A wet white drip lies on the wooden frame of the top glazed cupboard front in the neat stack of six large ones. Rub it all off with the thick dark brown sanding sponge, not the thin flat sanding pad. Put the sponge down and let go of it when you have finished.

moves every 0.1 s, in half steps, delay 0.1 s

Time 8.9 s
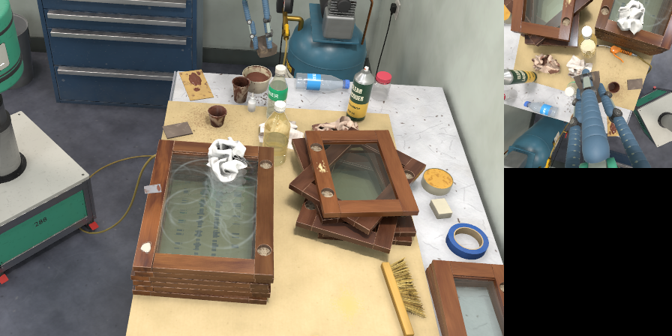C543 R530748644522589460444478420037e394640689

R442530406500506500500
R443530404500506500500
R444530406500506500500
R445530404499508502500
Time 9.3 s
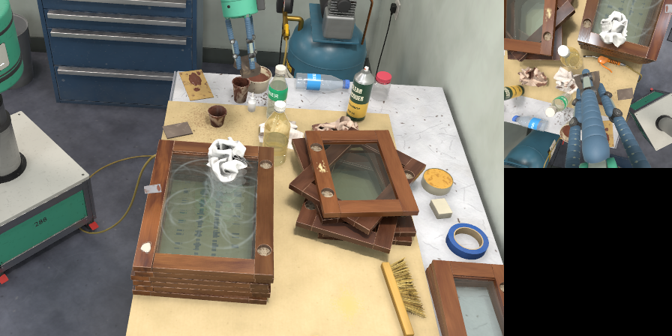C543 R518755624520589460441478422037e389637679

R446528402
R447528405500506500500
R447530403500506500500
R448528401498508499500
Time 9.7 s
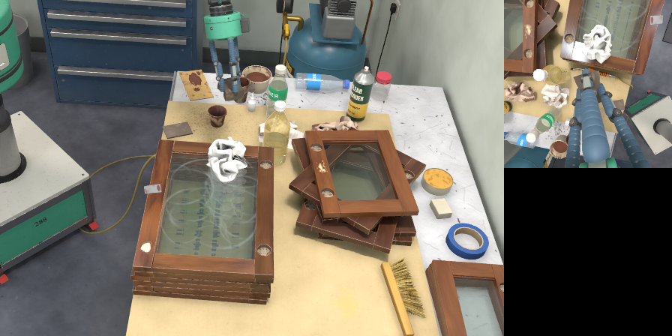C543 R508761604518589459438478425037e386637670

R450528402498506501500
R451526400499506502500
R452526400500506500500
R452524400498506499500
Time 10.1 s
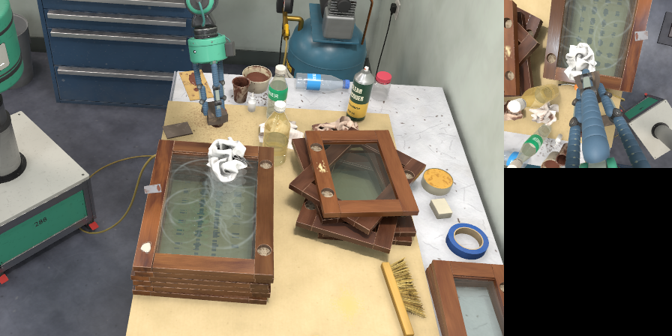C543 R497766584516589458435478427037e383639660

R452524400498506499500
R455524399498506499500
R455526397500506500500
R457524398
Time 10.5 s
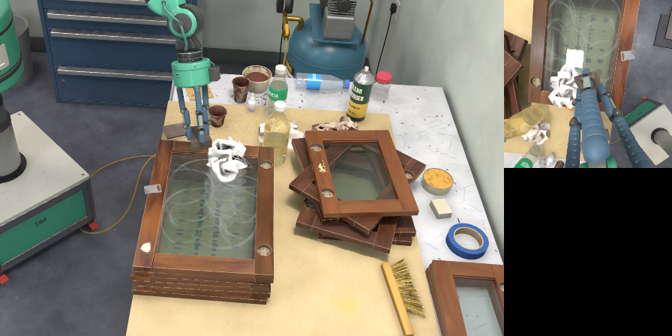C543 R488772563514589457432478430037e381642649

R457524398498504499500
R455524397498504499500
R457520398498504499500
R458522396500504500500
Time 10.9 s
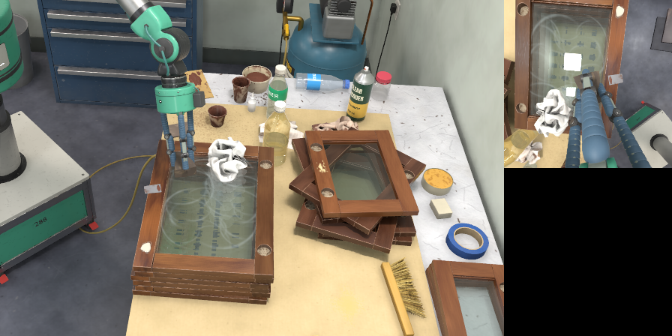C543 R479777542513589457430478432037e378648638

R460522394498504499500
R460522396
R462522397
R464520397
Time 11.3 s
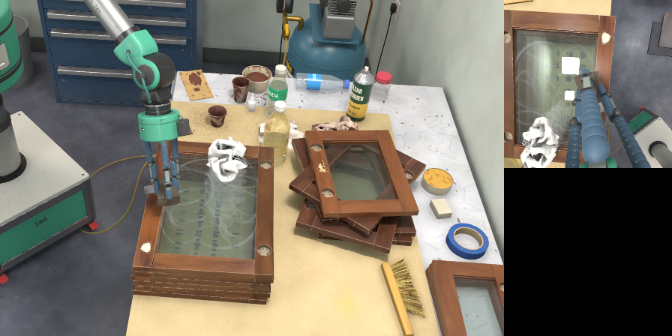C543 R471781520513589457429478433037e376656626

R467518409
R471516422
R479508444
R486506462
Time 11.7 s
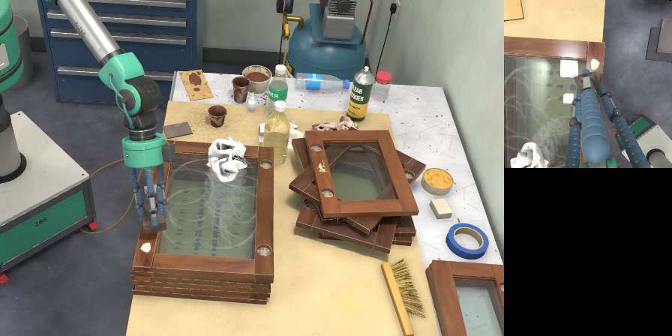C543 R465785504513589457429478433037e374663617

R492504483
Re504496493
R500498500
hold
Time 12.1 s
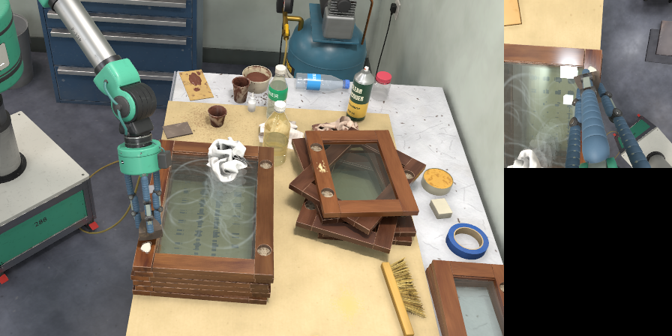C543 R464785502513589456429477433037e374663615

hold
R498518501
R496534501
R496540501
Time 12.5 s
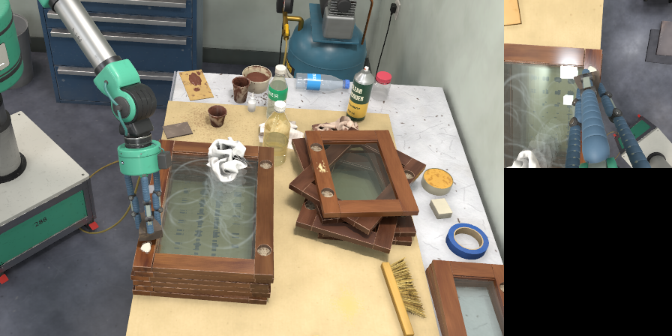C543 R464789502513589456429477434037e374665615

R497524497
R497508489
R497504474
R499504448
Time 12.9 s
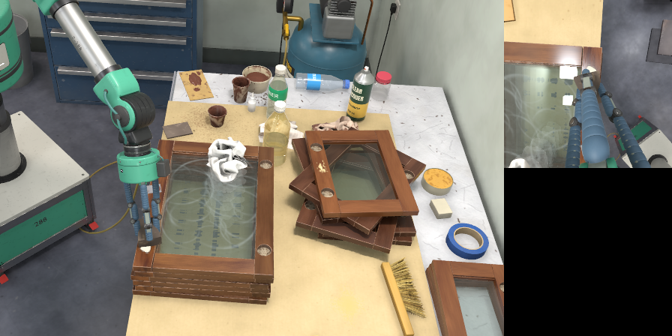C543 R463792499513589456429477434038e374668613

R499504427
R498504429
R496502449
R499500489
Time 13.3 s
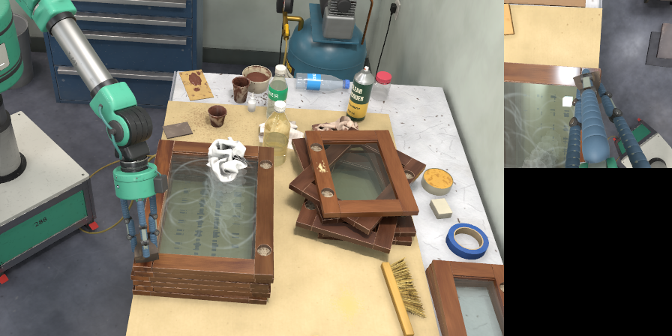C543 R463792487513589457429478433038e374678606

R501502525
R503500561
R503502580
R503500574
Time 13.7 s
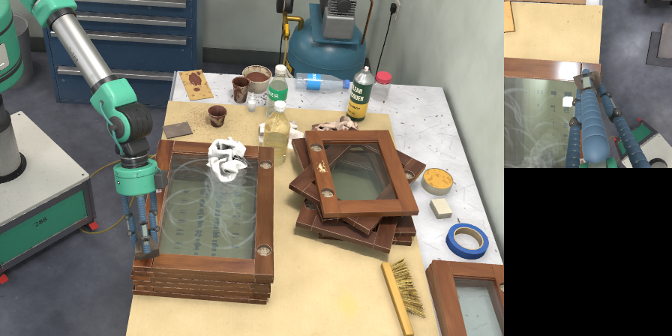C543 R464792496513589456429477434037e374670612

R500500550
R499502510
R499500475
R497502439
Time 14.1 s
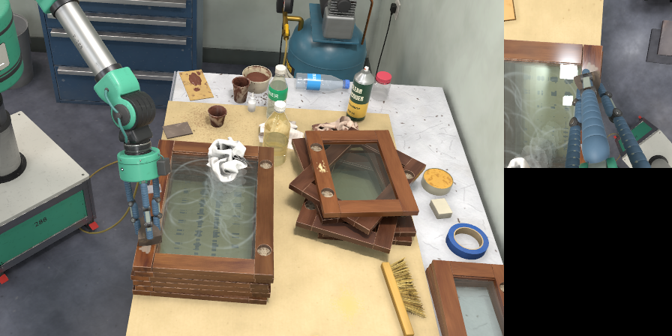C543 R463792500513589456429477434038e374668614

R499500420
R499502427
R499500448
R500500487
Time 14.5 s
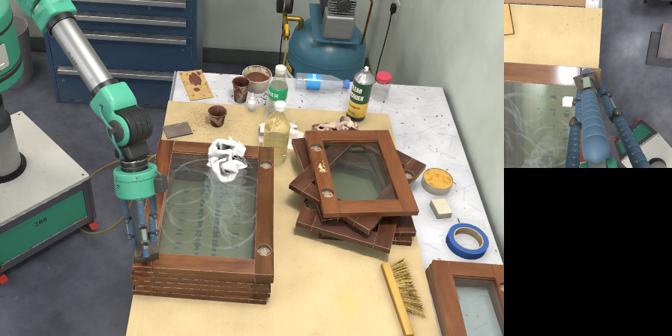C543 R463792487512589457429478433038e374678606

R501500523
R501500559
R501500580
R501500573
